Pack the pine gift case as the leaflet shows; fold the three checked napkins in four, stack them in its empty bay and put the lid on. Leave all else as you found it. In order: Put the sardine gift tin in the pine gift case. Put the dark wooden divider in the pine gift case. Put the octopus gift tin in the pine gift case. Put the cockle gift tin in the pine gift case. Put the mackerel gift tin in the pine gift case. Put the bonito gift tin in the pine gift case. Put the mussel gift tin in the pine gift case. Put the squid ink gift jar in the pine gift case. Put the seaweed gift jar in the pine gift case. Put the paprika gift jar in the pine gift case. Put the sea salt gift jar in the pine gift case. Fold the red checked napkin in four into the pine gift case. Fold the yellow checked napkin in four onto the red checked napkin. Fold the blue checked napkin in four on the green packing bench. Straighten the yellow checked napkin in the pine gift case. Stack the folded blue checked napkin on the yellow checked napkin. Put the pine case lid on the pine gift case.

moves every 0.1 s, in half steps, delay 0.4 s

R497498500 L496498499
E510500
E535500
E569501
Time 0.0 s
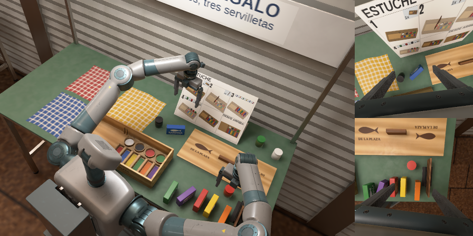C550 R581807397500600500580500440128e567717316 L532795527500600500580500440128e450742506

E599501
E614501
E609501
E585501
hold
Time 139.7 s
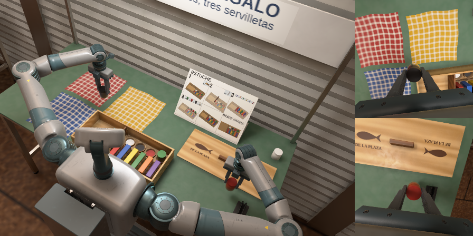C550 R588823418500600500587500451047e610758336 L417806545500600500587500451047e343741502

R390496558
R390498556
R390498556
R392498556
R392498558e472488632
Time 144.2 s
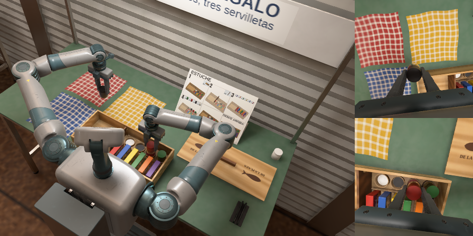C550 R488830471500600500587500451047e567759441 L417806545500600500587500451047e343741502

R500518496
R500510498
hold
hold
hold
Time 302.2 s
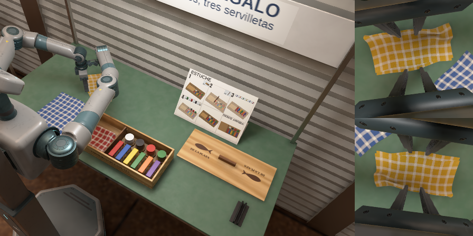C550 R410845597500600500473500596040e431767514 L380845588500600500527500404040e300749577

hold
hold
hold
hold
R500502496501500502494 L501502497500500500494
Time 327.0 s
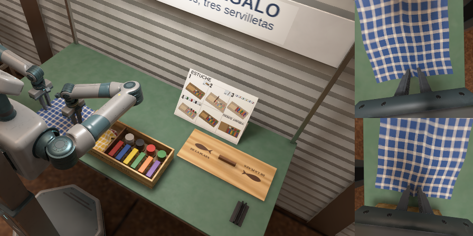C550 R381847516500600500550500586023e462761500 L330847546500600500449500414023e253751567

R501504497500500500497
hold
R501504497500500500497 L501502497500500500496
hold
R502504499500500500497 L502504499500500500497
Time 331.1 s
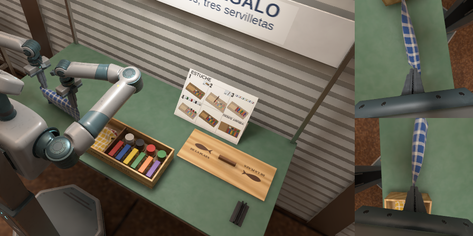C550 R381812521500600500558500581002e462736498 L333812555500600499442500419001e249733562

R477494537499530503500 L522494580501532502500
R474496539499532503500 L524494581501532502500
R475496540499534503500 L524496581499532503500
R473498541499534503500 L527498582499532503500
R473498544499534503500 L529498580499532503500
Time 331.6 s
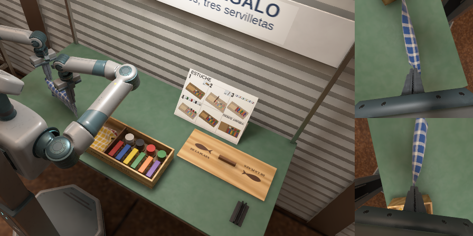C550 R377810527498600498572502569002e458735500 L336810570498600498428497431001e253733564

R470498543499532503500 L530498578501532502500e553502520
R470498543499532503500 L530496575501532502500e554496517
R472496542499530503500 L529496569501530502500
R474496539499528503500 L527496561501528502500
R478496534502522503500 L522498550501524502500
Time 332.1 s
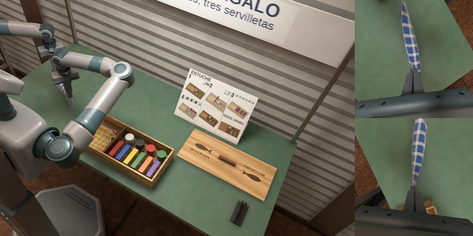C550 R371810536496600498586504550002e452735503 L341810587496600497414495450001e261733567

R481498527501518502500 L519496540503520501500
R486498520501514502500 L513496530503514501500
R491498512501510502500 L509496520503510501500
L506498510
R498498501
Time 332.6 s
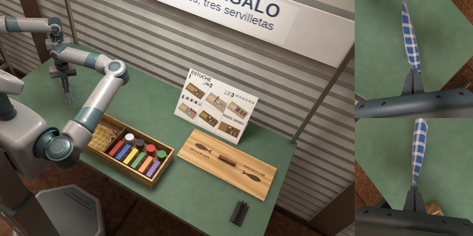C550 R366810544494600497594506533002e445736507 L346809600494600497406494467001e271733571

R502498499500502500500
R501498497
hold
hold
hold
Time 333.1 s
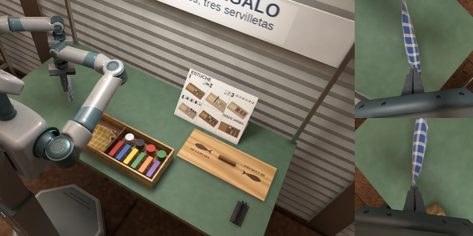C550 R364810548493600498596507527002e443736508 L348809604494600498404493473001e274734572

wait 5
R503502498 L503502498
R509506499 L509506499
R516514500 L515514503501500502500
R522520501e514512496 L521518504
R525524504501500502500e519518496 L525522504499500503500
R525526504499500503500e519520496 L525524504
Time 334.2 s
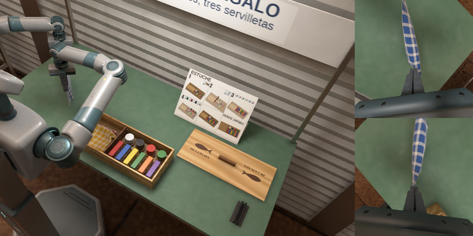C550 R364810548493600498596507527002e443737508 L348809604494600498404493473001e274734572

R525526504 L525526504
R525526504 L525526504501502502500
R527526503 L525526504
R527526503499500503500 L527526503501500502500
R528528504 L528526504501500502500
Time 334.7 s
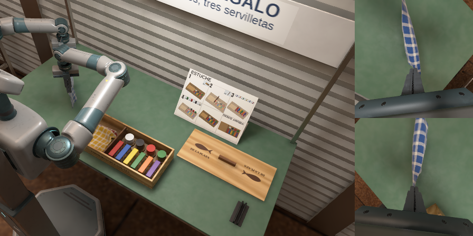C550 R368814549493600498596507527002e446739507 L352814606492600498404492473001e279735573

R528528504 L529526506499500503500
R528528504499500503500 L528528504
R528528504 L528528504499500503500
R528528504500500504500 L526528505502500503500
R528528504 L528528504e549512504
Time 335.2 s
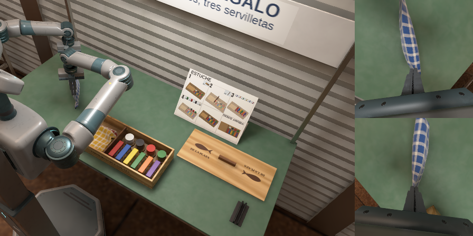C550 R373820550491600497596509527002e450743506 L357819607491600498404491473001e286738575

R528528504 L528528504502500503500
R527528503499500503500 L528526504
R528526504 L526526505499500503500
R528528504499500503500 L528526504
R528528504e517518490 L528526504
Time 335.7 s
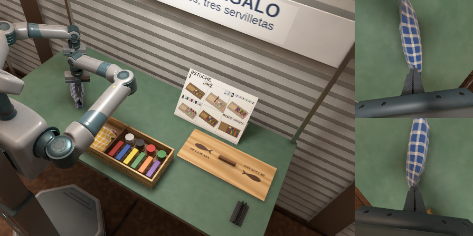C550 R379826552489599497596511527002e455748504 L363826609489599497404489474001e294742576

R530528503 L531526505501500502500
R531524505 L531526505
R532524507 L531526505
R532524507 L531524505
R533524504 L531522505
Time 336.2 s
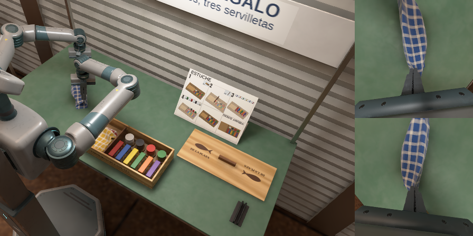C550 R384831553487599497595513527002e458753502 L368831610487599496404487474001e302745577

R533524504 L531524505
R533524504 L531522505
R531522505 L531522505
R531520505 L529520506
R528518504 L528518504
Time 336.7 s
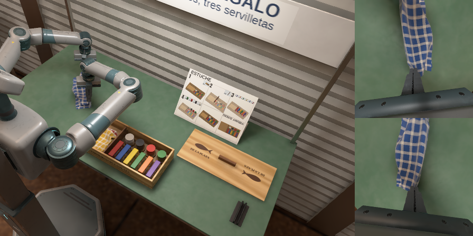C550 R391838555487599497595513527002e461756501 L375837612487599496405486473001e310749576

R526516505 L526514505
R525514504 L525512504
R525512504 L525510504
R524508502 L523508503
R520506502 L520506502
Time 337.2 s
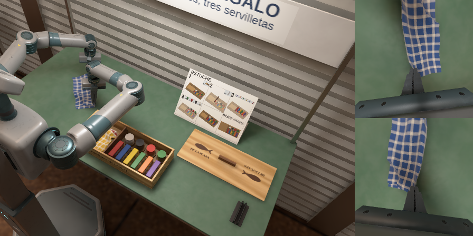C550 R397842557487599497595513527002e464760499 L381842614487599496405486473001e317754576

hold
hold
hold
R501498497
hold
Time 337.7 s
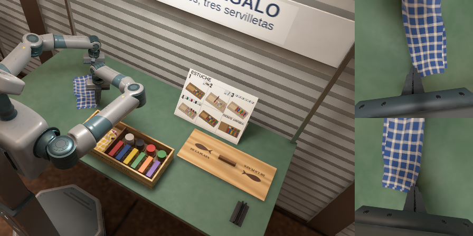C550 R401845558487599497595513527002e466762498 L386845615487599496405486473001e324756574

hold
R503498498500500500512 L502498499500500500513
R504498500501500497522 L504498500501500497523
R506498499 L507496500501500495500
R507496500501500495510 L509496499501500495510
R509496499503500494500 L509496499503500494500
R510496501502500492511 L511496498502500492511e502498499
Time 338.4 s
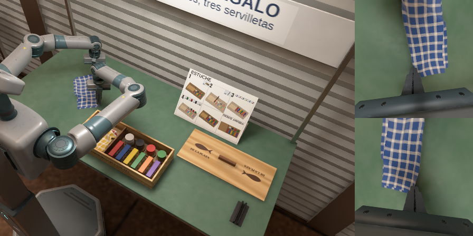C550 R403845558487599497595513527005e466762497 L387845615487599497405486473007e324757574

R510496501e497490506 L509496499
R509494499501500495500 L507494500501500495500
R506488499 L504488500
R503480498 L503480498
R501466497 L501464497
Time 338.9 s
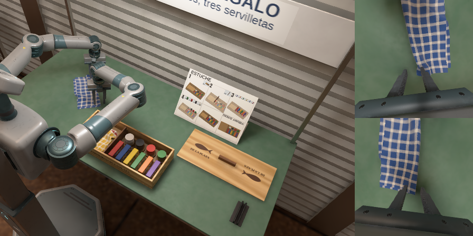C550 R404845559491600498596509527045e466761498 L389845616491600498404490473045e323757575

R501452497 L499450498
R498442497 L498442497
R498442497 L500440496
R498450497 L500450496
R501462497 L501462497
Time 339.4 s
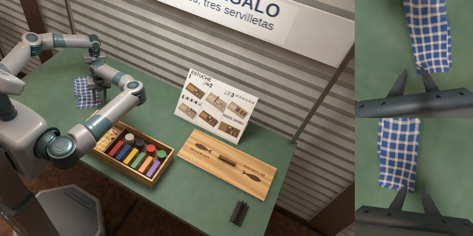C550 R405843559493600498596507527045e465758498 L390843616493600498404493473045e323755575

R501478497 L500478496
hold
hold
hold
R502498499500498500495 L495496496500498500495
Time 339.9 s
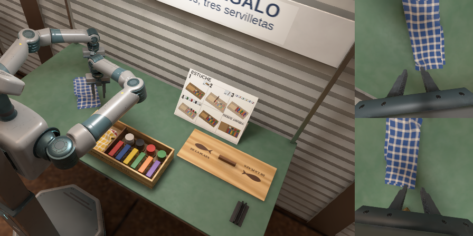C550 R405832559493600499596507527045e466752497 L390832616493600499404493473045e321749575

R504498500502494499500 L490496494500494500500
R505496501502488499500 L482496490501486497500
R508496502501480497500 L472496484501480497500e469492507
R510494506501472497500 L463496477501472497500e457484507
R514494508501466497500 L455494471501468497500e448482507
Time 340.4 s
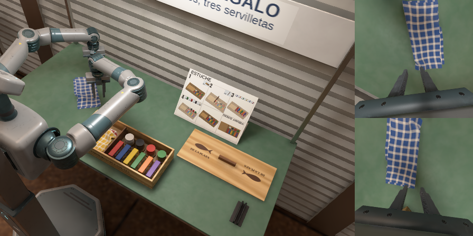C550 R405831559493600498596507527040e466751497 L390831616493600498404493473040e321749575

R516496511501462497500 L450494467501462497500e440490508
R515494514502460496500 L450492462501458497500e436488505
R513494518502458496500 L451494459501456497500
R511494519502456496500 L451494457501456497500
R509494520502456496500 L453494456501456497500
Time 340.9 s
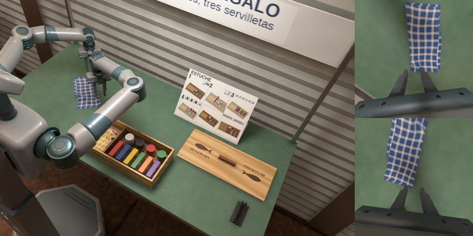C550 R407831560495600498591506541040e466751498 L384831613495600498409495459040e313746576

R508494521503456498500e482496513 L455494455501456497500
R504494523503456498500e480500514 L459494454502456499500
R501494525503456498500e477500516 L463494452502458499500
R499496526503456498500 L466494450502458499500
R496496528503458498500 L469498451502456499500
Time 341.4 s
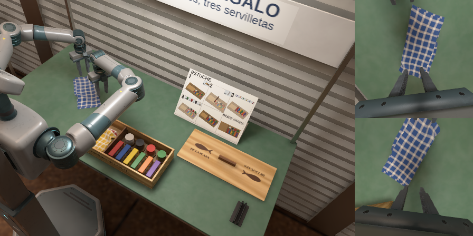C550 R410830564497600498577503564040e463751499 L375830606498600498423497436040e298742576

R491498528503458498500 L472498452502456499500
R488500530503458498500 L477500453500456500500e476490495
R483502531502456499500 L482502453500458500500
R480504533502456499500 L485504455500458500500
R477506532502456499500 L488506456500456500500
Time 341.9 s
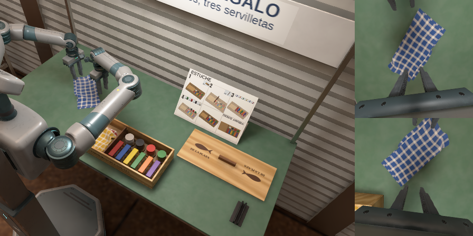C550 R410829570499600499551501586040e459751502 L366829596500600500449500414040e287740575

R472508531502456499500 L492506458500456500500
R471508529500456500500 L494508459500456500500
R467510526500456500500 L498508462500456500500
R466510525501458502500e450512522 L500510465498458501500e505498501
R465512523503458501500 L502512468497458499500
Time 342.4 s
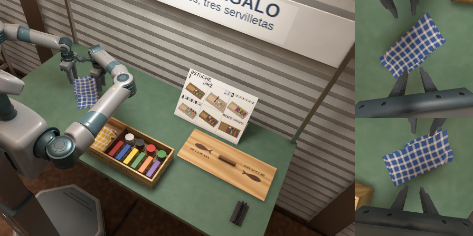C550 R406830577500600500522500598040e452753506 L362830587500600501478501402040e282738574

R466514520503460501500 L503514470500460500500
R470518516502464499500 L504518475500464500500
R476528510502474499500 L503528482500474500500
R487534505502484499500 L502536487
R494536501 L500536493500494500500
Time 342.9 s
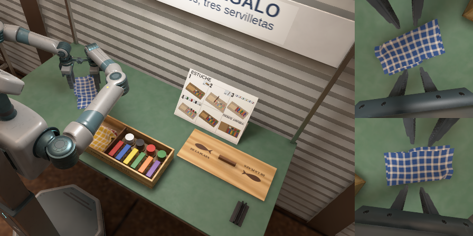C550 R400832583500600499494501600040e443756510 L362832581500600501506501400040e281738574

R499528498 L501528495
R501516497 L502516496
R501506497
hold
hold
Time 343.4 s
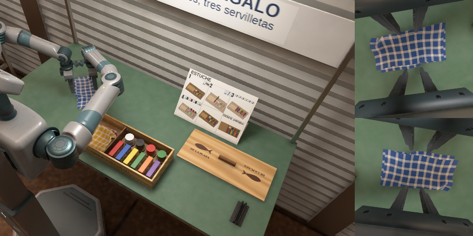C550 R395838586500600500474500596040e437760512 L362838577500600500526500403040e283740575

hold
R499506498 L499506498500496500500
R500514500 L500514500500494500500
R499522503 L500522500500492500500e511512503
R500526504 L501526502500492500500e511510503
R499524503 L502524499e511512503
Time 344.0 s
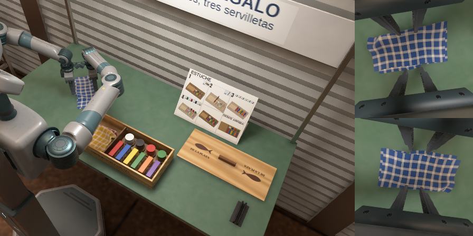C550 R395841586500600500473500596040e437762512 L362841577500600500526500404040e283742575

R500518500 L502520499500496500500
R501516497 L501514497
R502514496 L502512499
R502508496
R502504496
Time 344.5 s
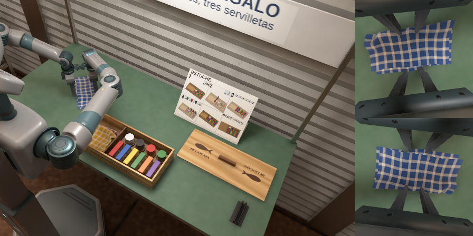C550 R394845587500600500473500596040e435764513 L362846577500600500531500405040e285743575

hold
hold
hold
R501504497500500500494 L501502497500500500494
hold
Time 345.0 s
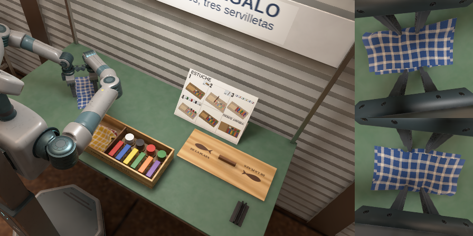C550 R394847587500600501473499596040e435766513 L363847577500600500532500405040e285745576

hold
hold
R502504496500500500494 L499502498500500500494
hold
R502504496500500500494 L499502498500500500494
hold
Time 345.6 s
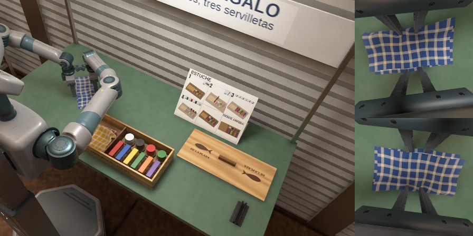C550 R394847587500600500473500596034e435766513 L363847577500600500532500405035e285745576

R502504496500500500494 L501502497500500500494
hold
R502504496500500500494 L501502497500500500494
hold
R502504496500500500496 L500502496500500500496
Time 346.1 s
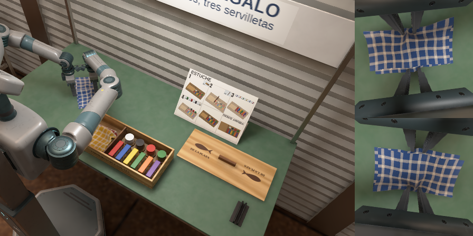C550 R394847587500600501473499596024e435766513 L363847577500600500532500405023e285745576

hold
R501504497500500500497 L498502497501500502497
hold
R500504496500500500497 L499502498499500503497
hold
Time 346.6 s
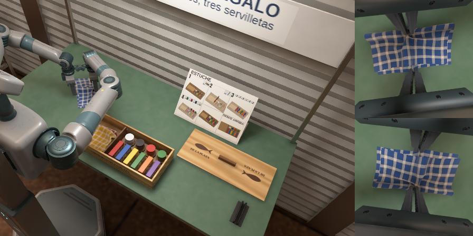C550 R394847587500600500473500596008e435766513 L363847577501600500532500405007e285745576

hold
R502504496500500500504 L499502498500500500504
hold
hold
hold
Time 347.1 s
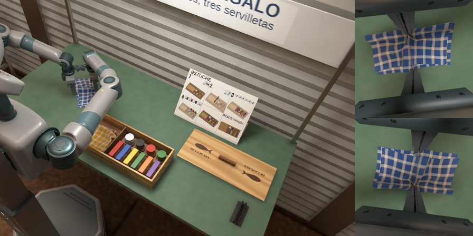C550 R394847587500600500473499596002e435766513 L363847577500600500532500405002e285745576

hold
R500498496 L499498498
R500492496 L499490498
R500480496e497486502 L499478498
R501468497 L501466497
R500458496 L500458496
R500456496 L501456495
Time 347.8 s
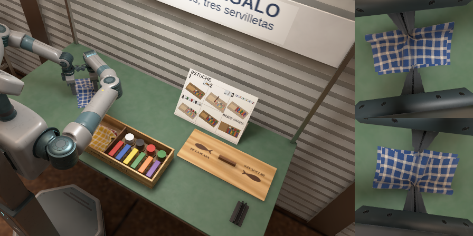C550 R394847587500600501473499596002e435766513 L363847577500600500531500405002e285745576

R500454496 L501456495
R501456497 L501456497
R501456497 L502456499
R500456496 L501456497
R500456496 L502456496e500476496
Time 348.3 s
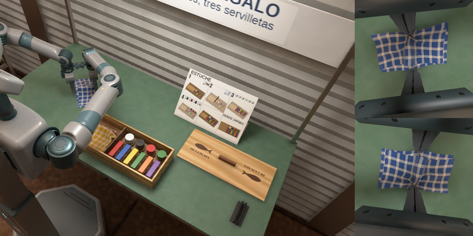C550 R394842587500600501473499596002e436762513 L363842577500600500532500405002e284742575

R500456496 L502456496
R500454496 L501456495
R501452495e496470500 L500454496
R500448493 L499448494
R501442490 L499442491
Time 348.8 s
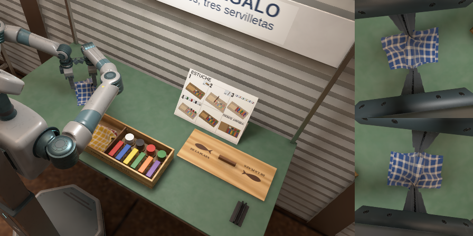C550 R394833587500600500473499596002e437757513 L363833577500600500532500405002e282738574

R498436489 L501436490
R500434488 L500434488e498468492
R502434487 L500434488e499466491
R503434485499502498500 L502434487e499466491
R505436476499504498500 L504436484498502501500e502472492
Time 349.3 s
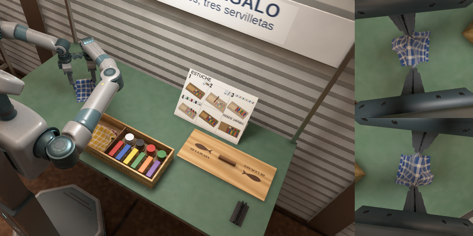C550 R394824587500600501473499596002e437751512 L363823577500600500532500405002e281732573

R507438468497506499500 L506440475497506499500e507474491
R513442455497510499500 L511442468496510500500
R520446444496514500500 L516446460496514500500
R527448431495518499500 L522448450496518500500
R531450419493520500500 L527450443495522499500
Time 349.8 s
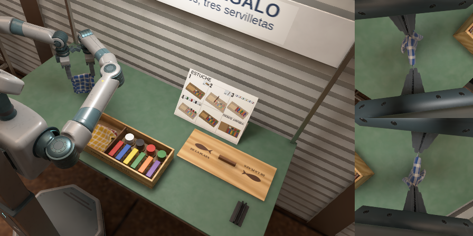C550 R394810584500600500474500597002e439743511 L363810575500600500531500405002e280725571

R533452411491524501500 L528454437493524500500
R535454405490524499500e561468457 L529454434490524499500
R533460402488526500500e560470456 L532460432490524499500
R533468399488524500500e560474453 L535466429490524499500
R534476396489524502500e562480452 L533474425491524501500
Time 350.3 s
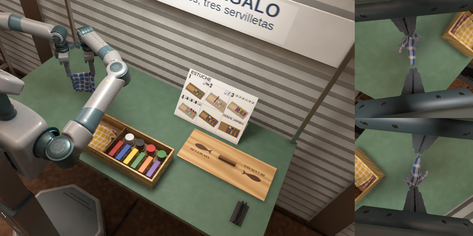C550 R398800573501600498483502599002e448736506 L366799567500600497522497402002e282720569

R533482395489524502500e565486448 L533480422491524501500
R533486395489522502500 L534486420491522501500
R532490393488522500500 L535490417489522502500
R530494394488522500500 L533494418489522502500e557496499
R529496392488522503500 L534496420489522502500e559496498
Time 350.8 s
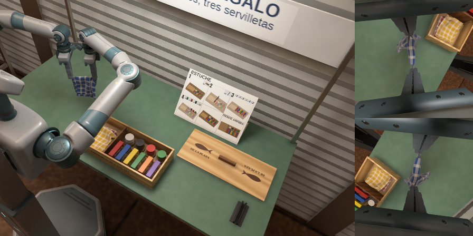C550 R405792554500600492501508600002e462729496 L373792554500600491505491401002e289716568

R530498394488522503500 L536498419489520502500e561498497
R529498392489522504500 L535498417489520502500e565500496
R529498392488520503500 L535498417489520502500
R529498392490520503500 L535498417489522502500
R528498393489520502500 L535500417489522502500
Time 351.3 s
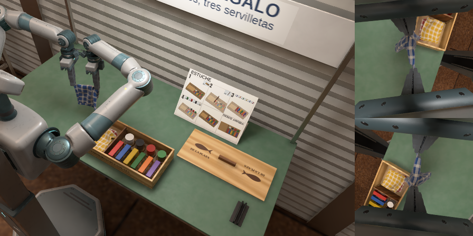C550 R412790533498599486516514598002e475727484 L380790538497599485489484402002e300714568

R527500396490522503500 L535500417489520502500
R524500400489520504500e547506426 L535498421492520502500
R523500405489518504500 L533498425492518502500
R520498416490516503500 L529498434492516502500e564502483
R517498427492514502500 L524500442492514502500
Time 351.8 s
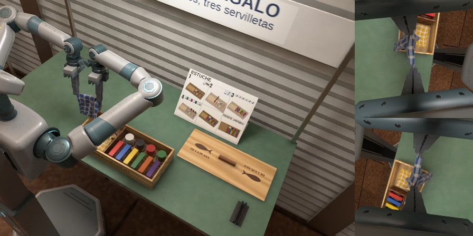C550 R419790512494598480530521593002e487728470 L387790521493597478475477406002e314714567

R513498439494512501500 L518500452494512501500
R510498450494510501500 L514500461496510500500
R508498463497508502500 L511498471497508499500
R505498474497506502500 L506498478498506501500
R500498484 L502498487
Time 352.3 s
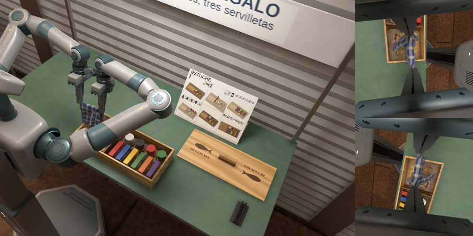C550 R424790493488596475541528587002e496728455 L395790507488596474464472411002e328714564

hold
hold
R497498499
hold
hold
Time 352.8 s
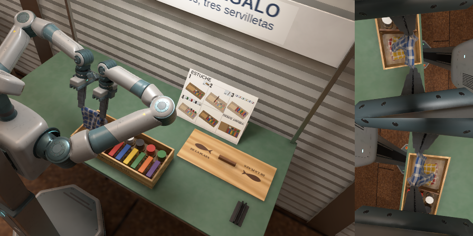C550 R427790486486595473546531584002e499730448 L397790501486595473459469414002e334715562

hold
hold
R494498501 L493498500
hold
hold
hold
